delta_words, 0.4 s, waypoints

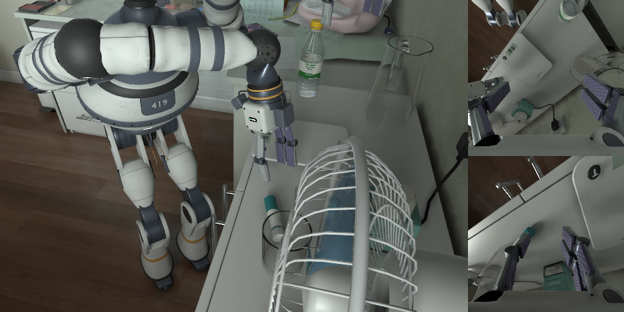R 85 476 528, 18 97 -17, 69 0 72, 58. L 240 261 742, 0 100 0, 86 0 52, 120. Camera 1348, 0 65 76, 100 0 0

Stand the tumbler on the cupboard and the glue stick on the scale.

R left 6 near 38 cw 27 close 3 L right 0
